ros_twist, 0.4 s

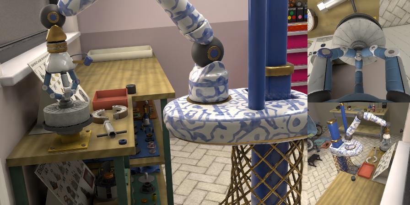R 543 117 946, 0 0 -100, 62 78 0, 14, tips 0 -15 132, 14 7 132, -12 8 132. Camera 325 1209 1225, -5 -96 -28, -99 8 -7

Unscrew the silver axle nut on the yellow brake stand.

twist: {linear: {x: 0.001, y: -0.001, z: 0.001}, angular: {x: -0.01, y: 0.02, z: 2.24}}
gripper: {position: 0.000}
thumb: {thumb_x: 0.000, thumb_y: 0.000, thumb_z: 0.000}
index: {index_x: 0.000, index_y: 0.000, index_z: 0.000}
middle: {middle_x: 0.000, middle_y: 0.000, middle_z: 0.000}
